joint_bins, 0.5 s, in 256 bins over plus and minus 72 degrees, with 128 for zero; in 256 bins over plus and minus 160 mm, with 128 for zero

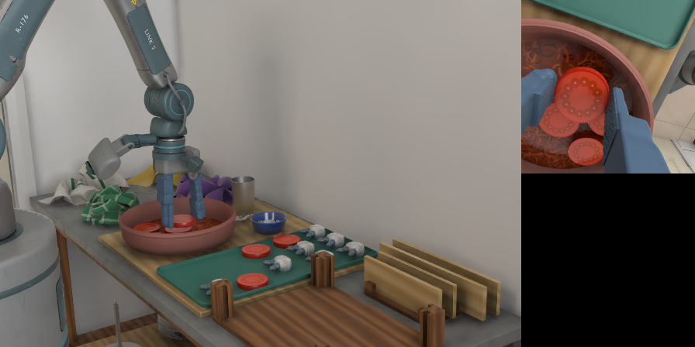R joints -21 31 126 1 26 -83, 415 149 84, -6 -2 -100, -97 -22 6, 53. Torso joints 232. Base. Camera 49 -1374 622, 33 90 -28, 93 -36 -4

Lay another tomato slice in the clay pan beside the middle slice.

129 131 128 128 125 125 149 128 128 128 128
